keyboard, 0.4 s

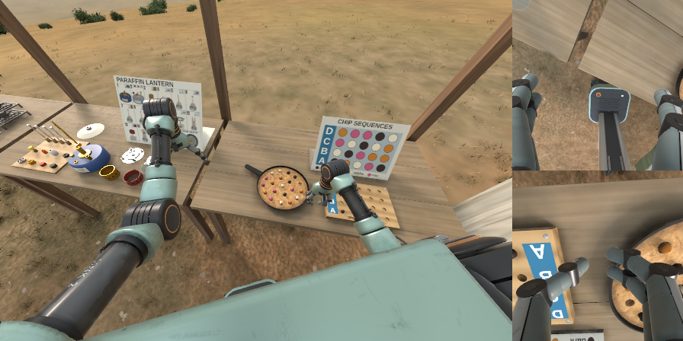R 274 708 363, 0 100 0, -98 0 18, 19, tips 0 -19 146, 12 18 147, -12 18 147. L -282 526 448, 0 100 0, 97 0 24, 126, tips 0 75 145, 12 -74 147, -12 -74 147. Base. Camera 793, 0 79 61, 100 0 0

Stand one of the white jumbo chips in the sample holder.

R> a90 f5 w15 x1
